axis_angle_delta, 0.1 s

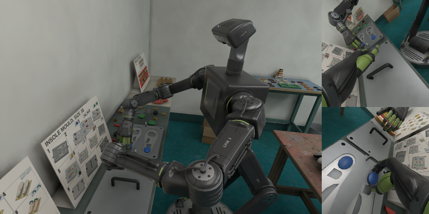R 478 -90 37, 0 0 -100, 22 98 0, 42, tips 15 17 125, 24 74 126, 6 74 126, -9 41 62, -21 39 56. L 463 185 83, 0 0 -100, 21 98 0, 0, tips 65 -95 79, 23 -80 105, 5 -84 111, -13 -78 106, -31 -68 91. Base. Camera 417 799 699, -10 -89 -44, -99 9 5

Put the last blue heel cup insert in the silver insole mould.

right position: 0.0 0.1 -0.2; rotation: 0.22 -0.13 -0.97 0.2; gripper: 2.7; thumb: 0.0 0.4 -0.1; index: 0.0 -0.2 0.0; middle: 0.0 -0.3 -0.1; ring: 0.0 0.0 0.0; little: 0.0 0.0 0.0
left position: 0.0 0.0 0.0; rotation: 0.99 -0.11 0.05 0.1; thumb: 0.1 -0.1 0.0; index: 0.0 0.1 0.0; middle: 0.0 -0.1 -0.1; ring: 0.0 0.0 0.0; little: 0.0 0.0 0.0
base: 0.0 0.0 0.0
